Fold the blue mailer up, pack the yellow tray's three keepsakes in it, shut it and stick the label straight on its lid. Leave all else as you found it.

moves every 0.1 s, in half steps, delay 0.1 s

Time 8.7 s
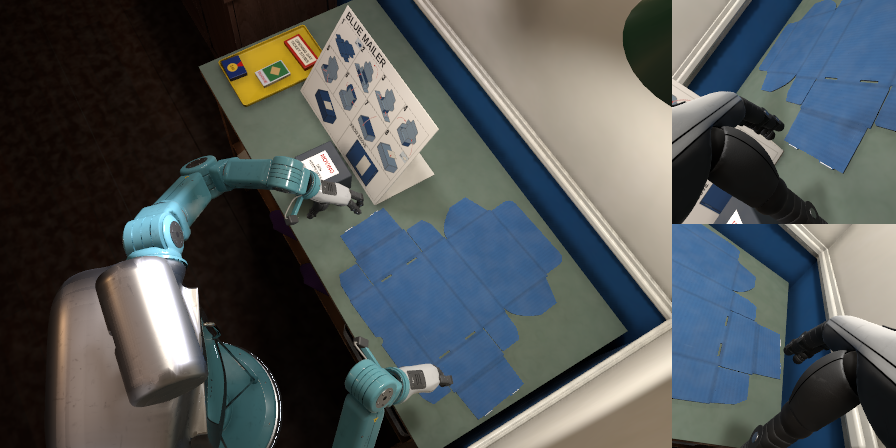C567 R542800289500600500599500516096t515488623i521606624m504606625e498801235 L502819392500600500401500485096t515512623i521394624m504394625e422812410

hold
Lt500501499i500498499
Lt500508497i500491496m500495498
Lt499515492i500485491m500486492
Lt500520487i500478485m500484489
Lt501517486m500485488
Lt500510491i500490491
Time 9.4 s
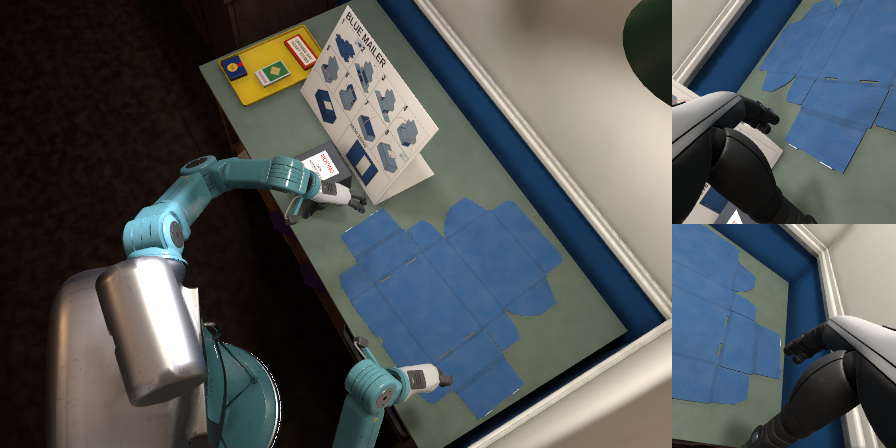C567 R542801289500600500599500516096t515488623i521606624m504606625e498801235 L502819392500600500401500485096t515526616i521381617m504382618e422812410

Lt500505495i500496495m500492493
Lt500501498m500495496
Lt500499501i500501501m500499500
R502522510500502500500t500501500i500499500e498502490 L513504499495492498500t500493506i500507506m500507506
R506556526502504499500t500512503i500493502m500496500e498504479 L533510498488480496500t500488510i500511510m500512510
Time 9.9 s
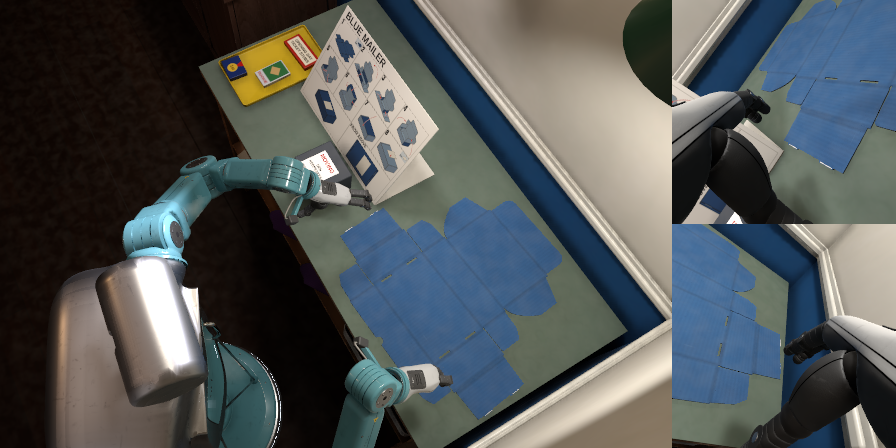C567 R542801289500600500599500516096t515488623i521606624m504606625e498801235 L502819392500600500401500485096t515536607i521371607m504370609e422812410

R509580535504504499500t500502501i500498501m500497500e493514481 L547516499483472494500t500488509i500512509m500512509
R511586539504506499500t500501500i500499500m500497500e490516491 L551518498482468492500t500491506i500512509m500512509
R512582543505506496500t500497499i500501500e493512498 L549516499482468492500t500495503i500513508m500512508
R517576545505506496500e498504507 L549516499482470492500t500497502i500513507m500513506
R529564553507510497500e500500528 L549516499482470492500t500497502i500509504m500507503
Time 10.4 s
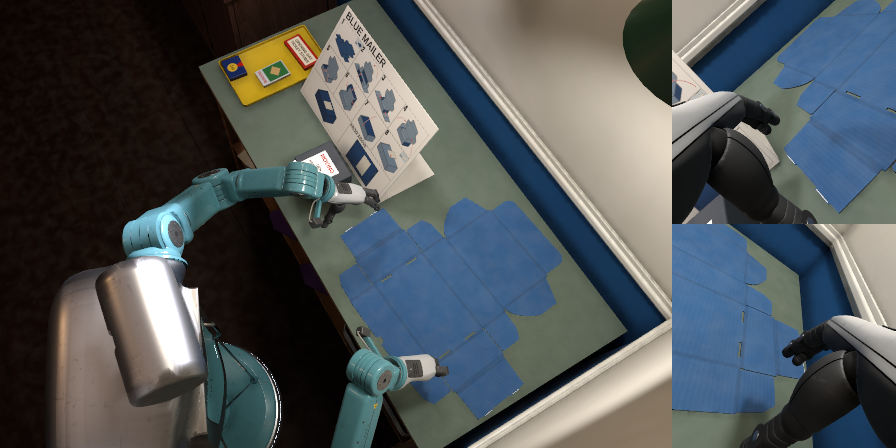C567 R545820298502600502599498511095t515492624i521602625m504603625e496803232 L513823391507599486408501461096t515522618i521387621m504388623e430817404

R543544563509514495500 L549516499482468492500t500495502i500506502m500505500
R536524550507510495500 L547516499482468492500t500491504i500502501
R517508523 L548516497482470492500t500494503m500502500
L547516495482470492500t500496502
L548518497482468492500t500496501
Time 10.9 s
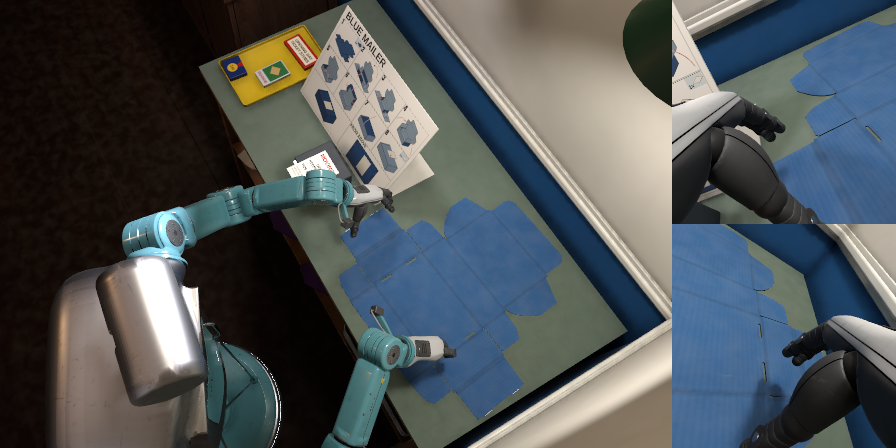C567 R553830311505600507600495503096t515492624i521602625m504603625e496803242 L527827390520594473423497436096t515513622i521398625m504397625e438822395

L549518499482468492500i500501500m500502500
L548518497482470492500t500487503i500507502m500505500
L535512495487478494500t500499501i500498500m500499500
L515506499495490498500m500498500
L503500501
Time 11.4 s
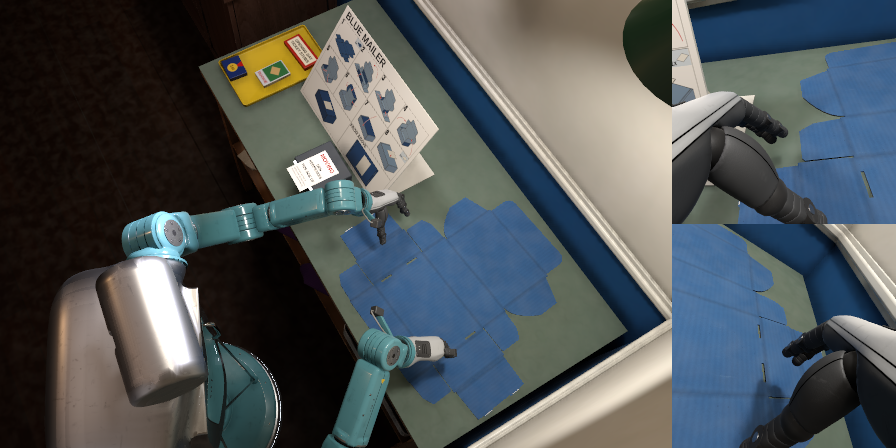C567 R553830311505600507600495503096t515492624i521602625m504603625e496803242 L540831389534587465442490419088t515504625i521404627m504400626e445824386

hold
hold
Re491514510
R501500502e475532524
Re465542537
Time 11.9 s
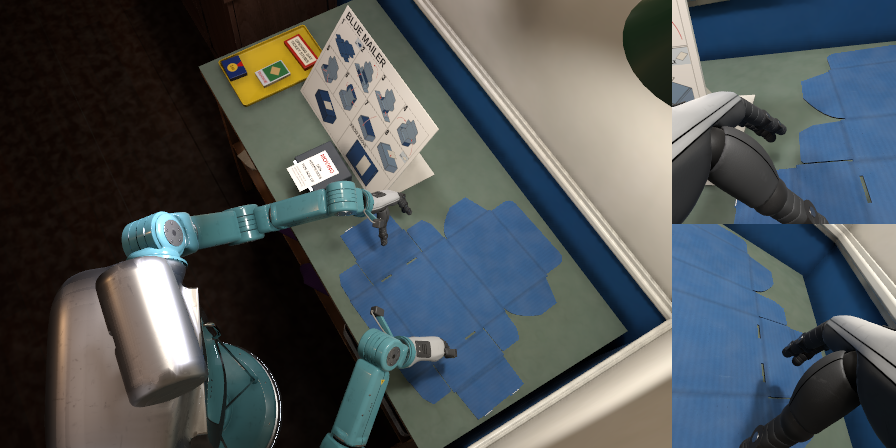C567 R553830310505600507600495503096t515492624i521602625m504603625e495804242 L540831389534587465443490418095t515508624i521400626m504398625e446824385

Re461542543
Re458538546
Re457532549
Re455526551
Re455520551
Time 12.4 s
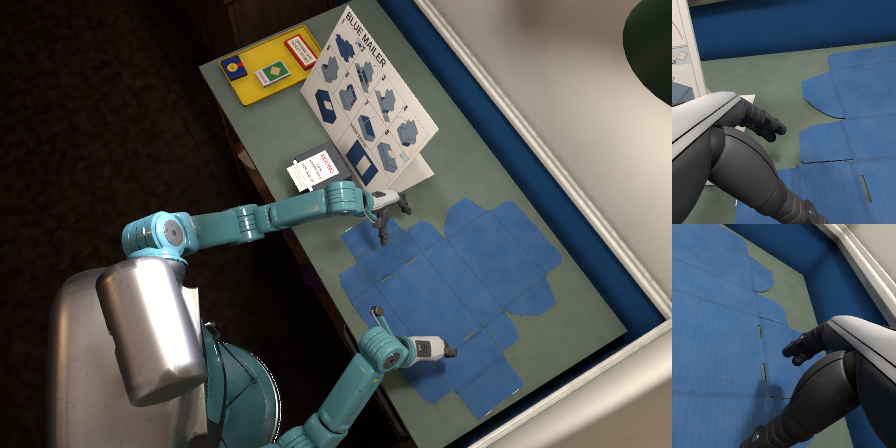C567 R553830311504600507600495503096t515492624i521602625m504603625e485814254 L540831389534587465443490418095t515508624i521400626m504398625e446824385

hold
R500500500
hold
hold
hold
R499500498500502500500
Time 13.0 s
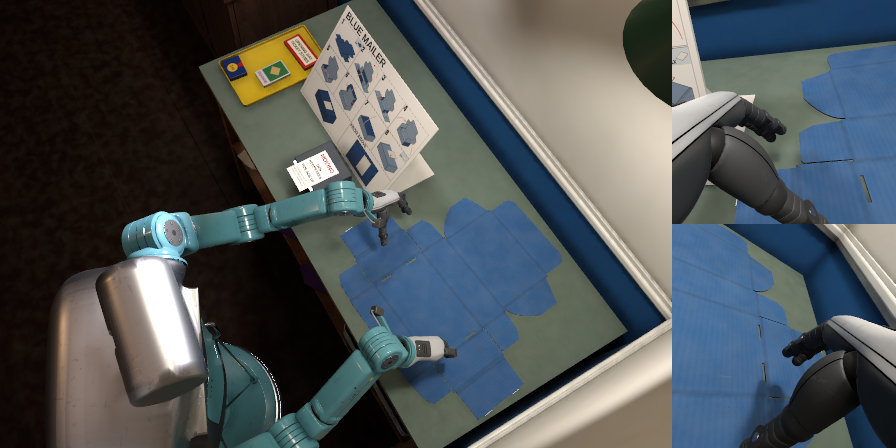C567 R553830311505600507600495503096t515492624i521602625m504603625e480816260 L540831389534587465443490418095t515508624i521400626m504398625e446824385

R500500496 L503500497 B500500502
R501500491500502500500 L505500492 B500500504
R501500487500502500500 L510500486500502500500 B500500506
R501500480500504500500 L513500482500504500500 B500500508
R501500476500504500500 L516500479500504500500 B501500510
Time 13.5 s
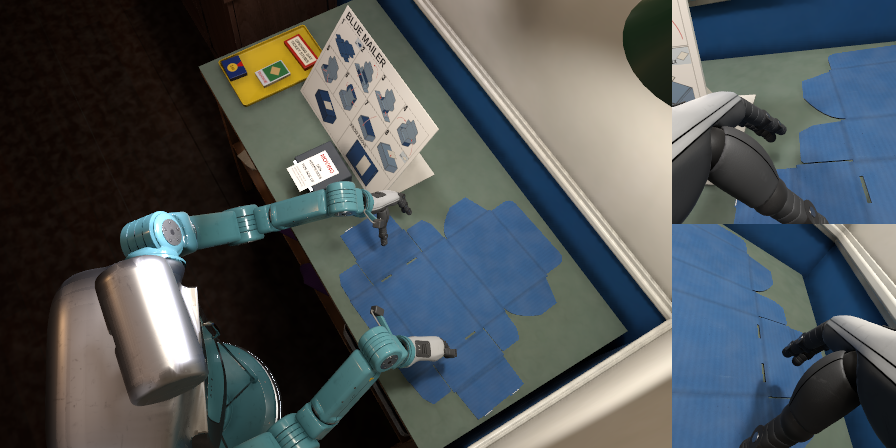C567 R553830310505600507600495503096t515492624i521602625m504603625e480817260 L540831389535587465443490418095t515508624i521400626m504398625e446824385

R502500471500506500500 L516500475500506500500 B501500513
R505500468500506500500 L520500469499506498500 B500500515
R504500464500506500500 L521500466499506498500 B500500516
R502500461500508500500 L524500463500508500500 B501500518
R505502457500508500500 L527500460500508500500 B501501519
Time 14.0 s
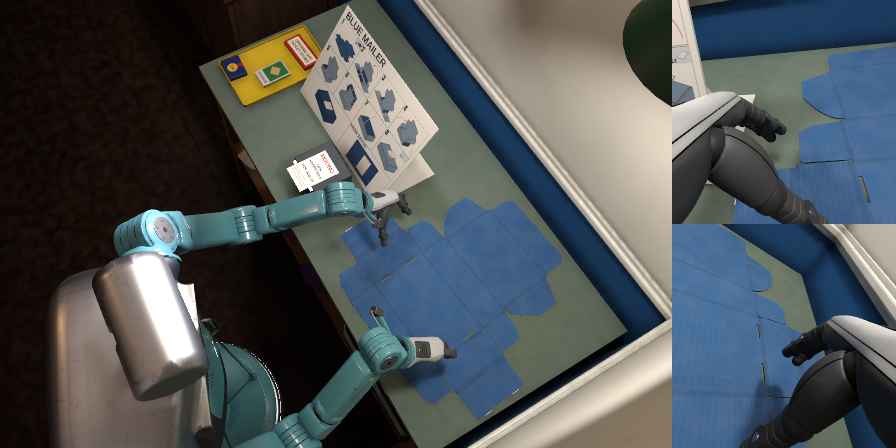C567 R553830310505600507600495502096t515492624i521602625m504603625e481819261 L540831388535587465443490418095t515508624i521400626m504398625e445823384

R506500455500508500500 L529500459500508500500 B501501520
R503500452500508500500 L529498457500510500500 B500500521
R502500450500510500500 L530500454500510500500 B500500523
R504500449500510500500 L529500453500510500500 B501500523
R504500449498510501500 L530500454500510500500 B501500523
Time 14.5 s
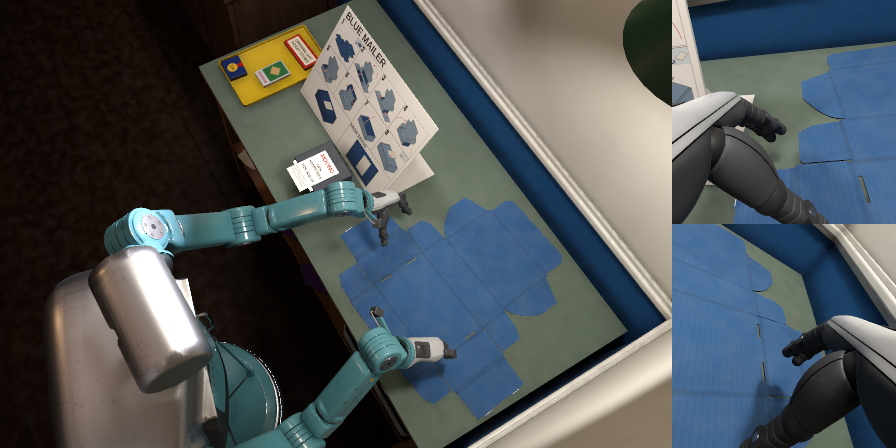C567 R552830310505600508600494502096t515492624i521602625m504603625e483822261 L540831388535587465443490418095t515508624i521400626m504398625e444821383

R504502449498510501500 L532500454500508500500 B501500523
R504500449500510500500 L531498452500508500500 B501500523
R505500451500508500500 L529500453500510500500 B501500522
R505500451500508500500 L530500456500510500500 B500501521
R504500454500510500500 L529500457499508498500e519488488 B500501521
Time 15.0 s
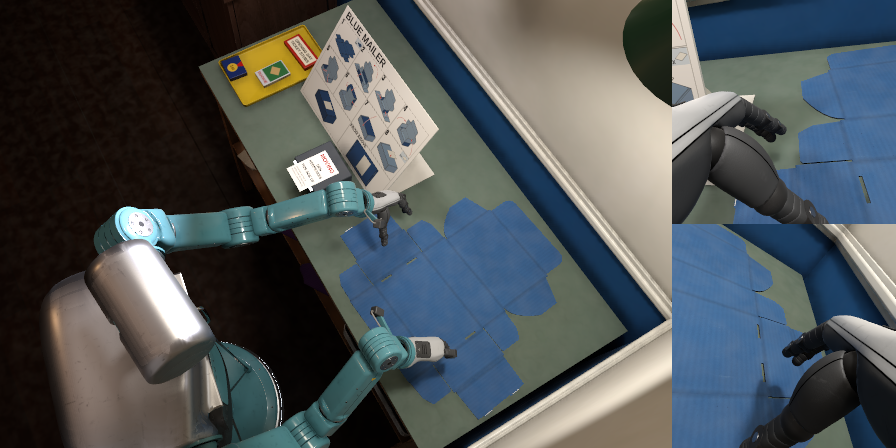C567 R553830310505600507600495503096t515492624i521602625m504603625e485825262 L540831388534587465443490418095t515508624i521400626m504398625e443819381

R503500458500508500500 L526500460499508498500e517490489 B501500520
R504500460500508500500 L524500463500508500500 B501500518
R505502462498508501500 L523502465500508500500 B500500517
R502500467498506501500 L518500469500506500500 B500500515
R502498471500504500500 L516500475500504500500 B501500513
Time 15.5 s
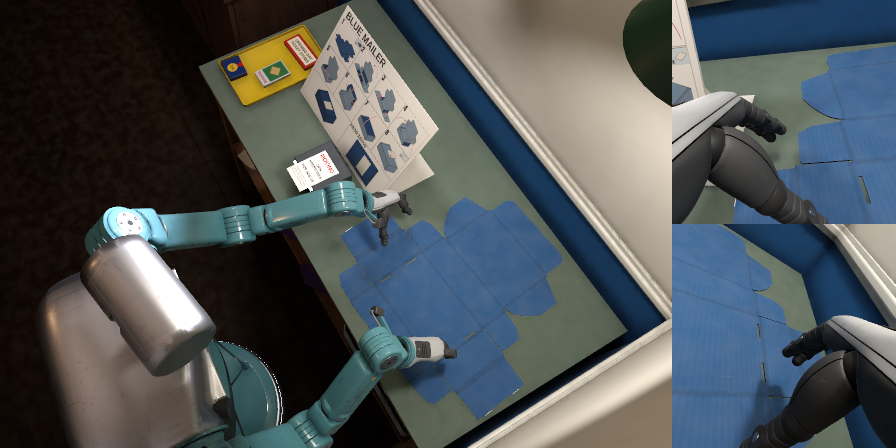C567 R553830310505600507600495502096t515492624i521602625m504603625e487827263 L540831389535587465443490418095t515508624i521400626m504398625e442816381

R503500475500504500500 L517500476500504500500 B501500511
R503500480500504500500 L514500482500504500500 B500500509
R501500485500504500500 L508498486 B500500507
R500500489 L505498490500502500500 B500500505
hold
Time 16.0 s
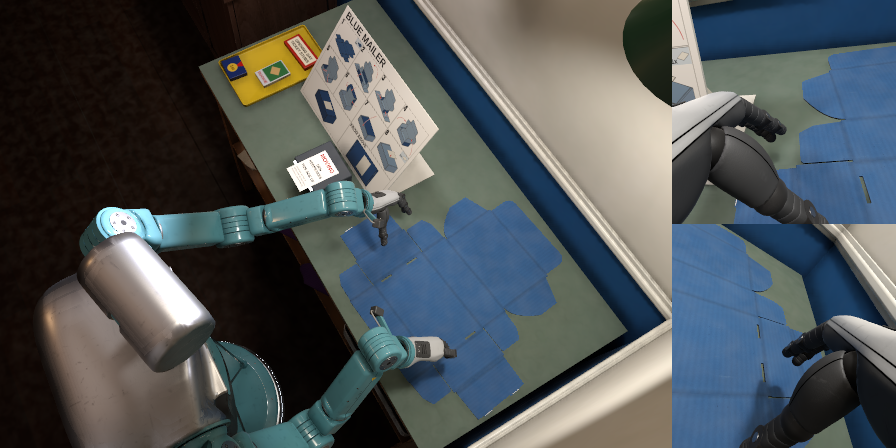C567 R553830310505600507600495502096t515492624i521602625m504603625e487828264 L540831389535587465444490418095t515508624i521400626m504398625e441815380

L502500499
hold
R500500500
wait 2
R500498500 L500498500
Re505504502 Le503506501
R500498500e511512506 L500498500e506514504
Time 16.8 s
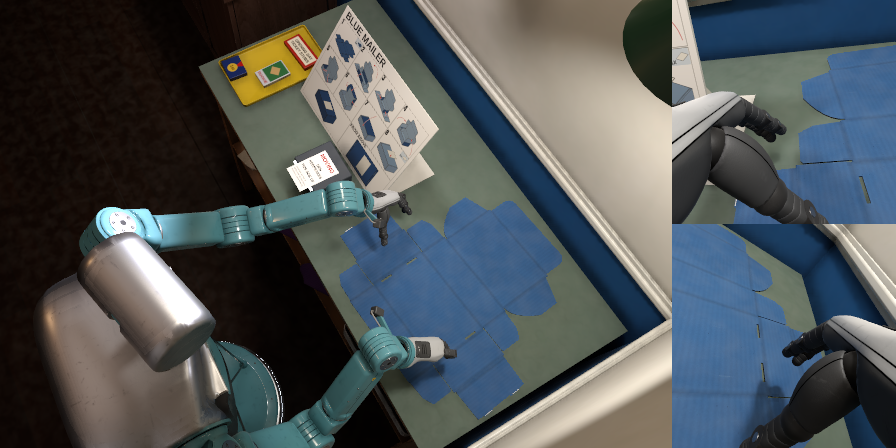C567 R553830310505600507600495502096t515492624i521602625m504603625e488828264 L540831389535587465443490418095t515508624i521400626m504398625e441815380

Re517520511 Le509524507
Re520524514 Le514528508
Re523524515 Le514528508
R500500500e520522514 L500498500e514524508
Re514516510 L500500500e511518506
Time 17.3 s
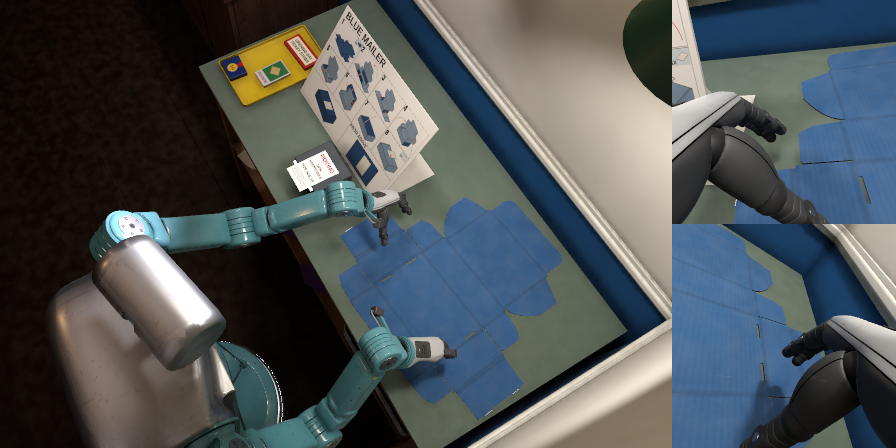C567 R553830310505600507600495502096t515492624i521602625m504603625e492834266 L540831389535587465443490418095t515508624i521400626m504398625e444821382

R500500500 Le506510504
hold
hold
hold
hold
R506502500
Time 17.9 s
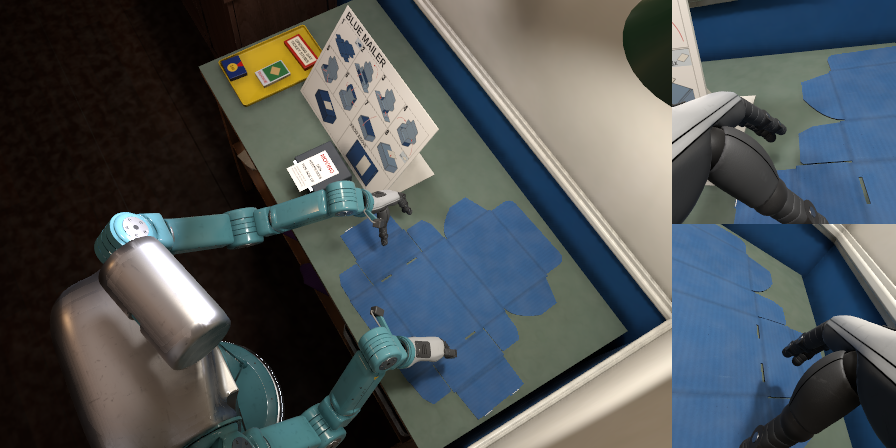C567 R553830310505600507600495502096t515492624i521602625m504603625e494836268 L540831389535587465443490418095t515508624i521400626m504398625e446823383

R539506502500500504500e532480483
R577510505501502508500e564458467
R596512504502504510500e573446468
R600514503502502510500e560446488
R598512503502502510500
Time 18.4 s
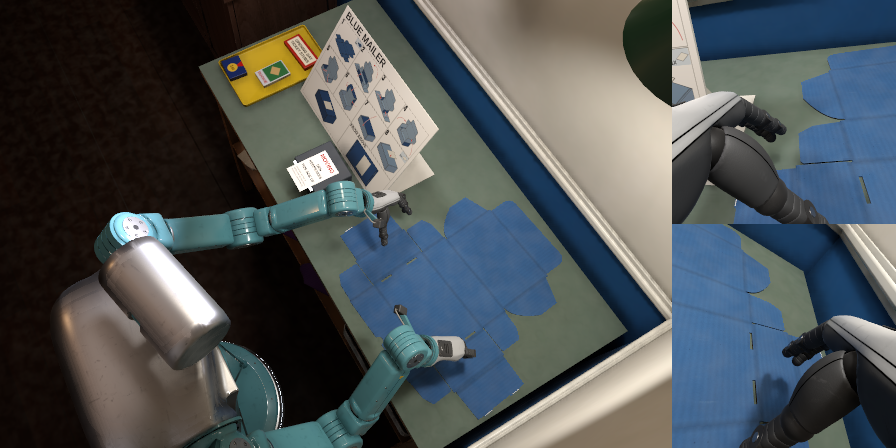C567 R566832311500600507600500501096t515492624i521602625m504603625e505828263 L540831389535587465443490418095t515508624i521400626m504398625e446823383

R598512503504502509500 L500502500
R598512503504502509500 L501520502e491504510
R594514505503502507500 L502536506e484504521
R574526504502502506500 L501542508e481504524
R551538504501502504500 L500540506e483504522
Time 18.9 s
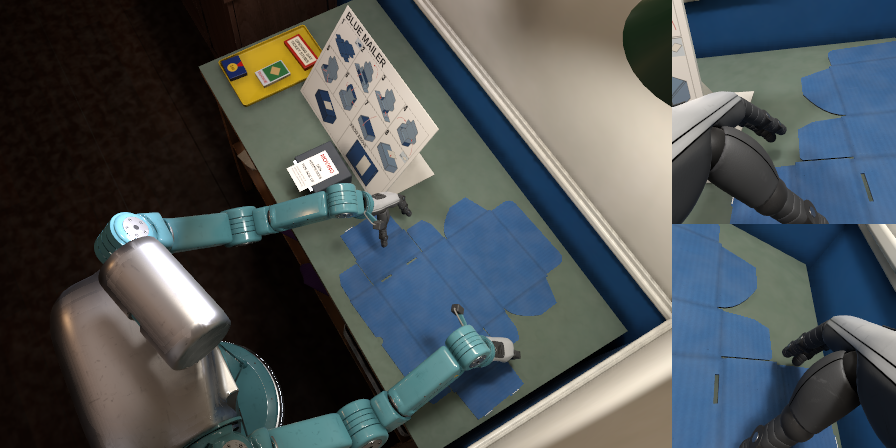C567 R591836312490599508599510499096t515492624i521602625m504603625e516812268 L540835389535587465443490418095t515508624i521400626m504398625e444824385

R527534503 L499532503e486502518
R510524503 L498522501e490500514
R503518501 L498516501e494498511
R500516500 L500514500e495498508
L501508502
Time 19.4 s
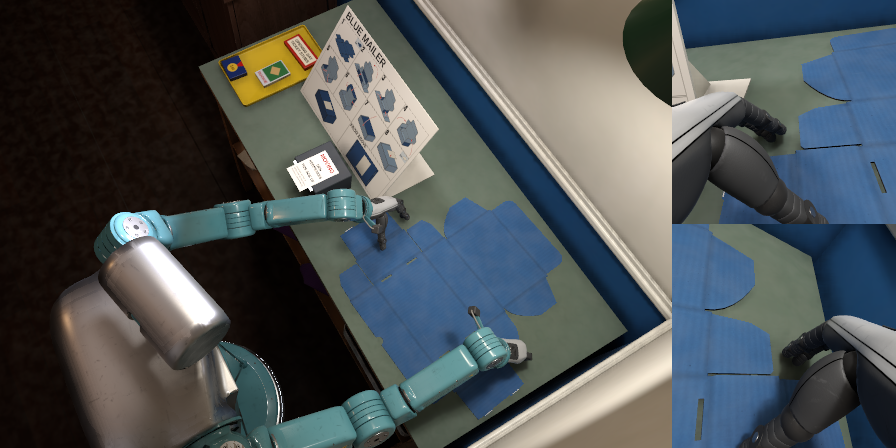C567 R598843312488599509599512498096t515492624i521602625m504603625e518806271 L540843390535587465443490418095t515508624i521400626m504398625e440824389

hold
hold
R493506494 L496506495
R487508488 L487508488e489504511
R470508477 L472508478498502501500m499500500e477508519
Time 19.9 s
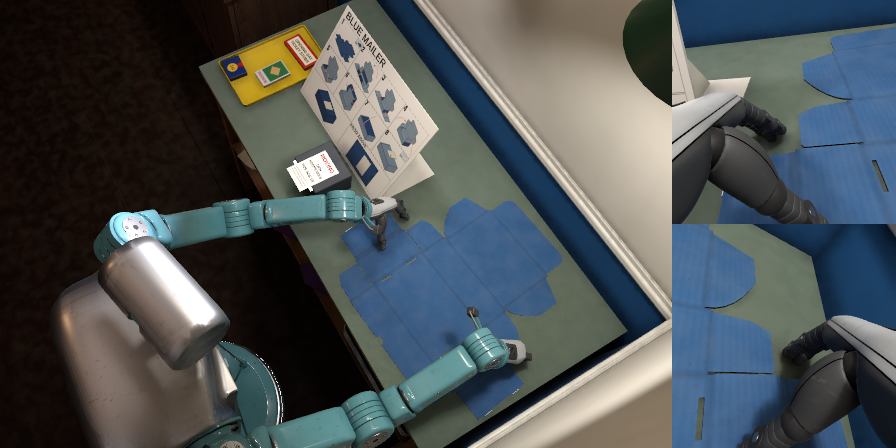C567 R598844312489599509599511499096t515492624i521602625m504604625e518808270 L540843390535587466443490418095t515508624i521400626m505397625e440824390

R454508468499502503500m499498501 L461508472e470514516
R445508463500504504500m499497501 L454508468497504503500
R445508463500504504500m499496501 L454506468m498504501
R446508465500504504500m499495501 L454506470497502503500m497505501
R445508463m499494501 L454508468499502503500m497506501
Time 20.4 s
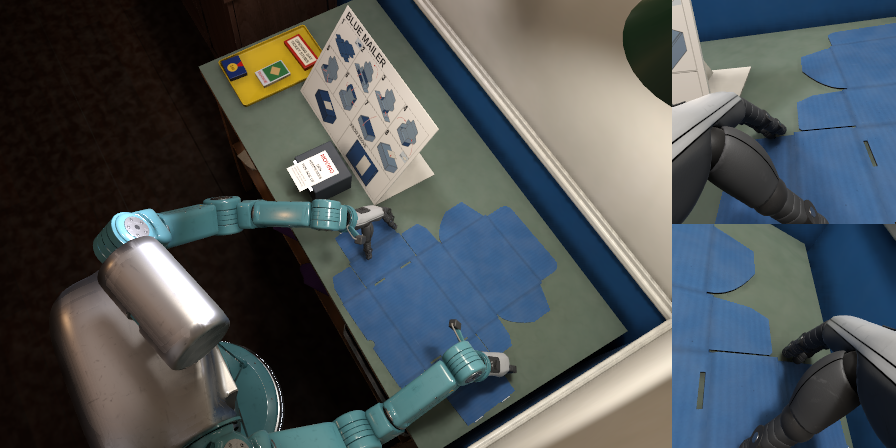C567 R587844305490599509599510497096t515492624i521602625m505605625e512821262 L530844383535587465442491419096t515509624i521400626m506394624e432828393

R445508463500504504500 L454508468499504503500m497506501
R443508464m499494501 L452508469m497507501
R445508463500504506500 L454506468497504503500
R445506463m498494501 L454508468m498507501
R446508465498504505500 L454508468498502505500
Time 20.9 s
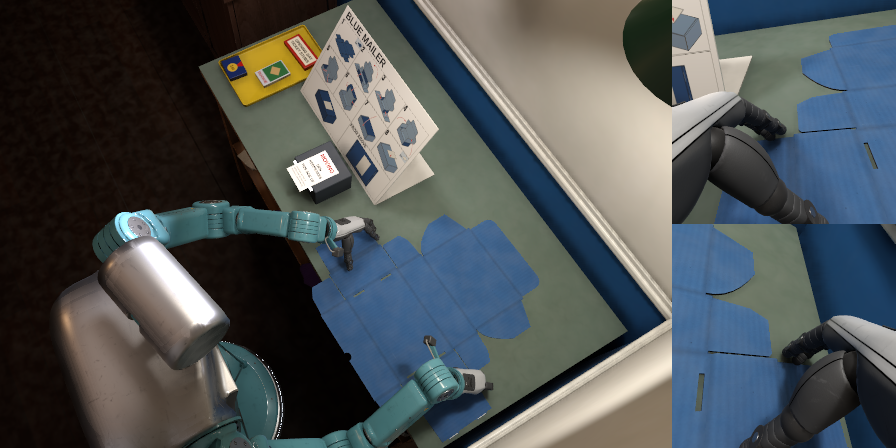C567 R573844295491599510599510494096t515492624i521602625m505603625e504830252 L518844375535587464439492421096t515509624i521400626m504396625e424833393

R444508466 L454508468498502505500e475512501
R443508464500504504500 L454508468497504503500
R449508466 L454508470m498505502
R463506476500502506500 L465508477
R480506486 L482508487
